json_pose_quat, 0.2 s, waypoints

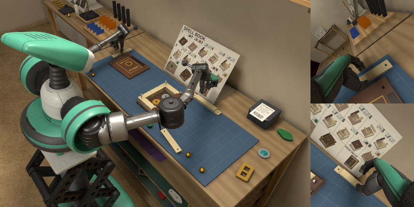R 706 -177 123, -1 0 -100, 99 14 -1, 37, tips 15 21 124, 24 72 126, 7 72 126, -10 41 66, -21 39 60. L 623 515 53, 1 0 -100, 0 -100 0, 36, tips 15 -21 124, 24 -72 125, 7 -72 126, -10 -40 66, -21 -39 59. Base. Camera -193 -859 1081, 46 56 -70, 77 -63 0
{"right": {"position": [0.706, -0.177, 0.123], "rotation": [0.004, -0.658, -0.753, 0.004], "gripper": 0.037, "thumb": [0.015, 0.021, 0.124], "index": [0.024, 0.072, 0.126], "middle": [0.007, 0.072, 0.126], "ring": [-0.010, 0.041, 0.066], "little": [-0.021, 0.039, 0.060]}, "left": {"position": [0.623, 0.515, 0.053], "rotation": [0.001, 1.000, 0.000, 0.003], "gripper": 0.036, "thumb": [0.015, -0.021, 0.124], "index": [0.024, -0.072, 0.125], "middle": [0.007, -0.072, 0.126], "ring": [-0.010, -0.040, 0.066], "little": [-0.021, -0.039, 0.059]}, "base": [0.000, 0.000, 0.000]}

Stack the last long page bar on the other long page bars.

{"right": {"position": [0.718, -0.185, 0.084], "rotation": [-0.001, -0.701, -0.713, 0.006], "index": [0.023, 0.072, 0.126], "middle": [0.007, 0.073, 0.126], "ring": [-0.010, 0.041, 0.065]}, "left": {"index": [0.024, -0.073, 0.125], "little": [-0.022, -0.039, 0.059]}}
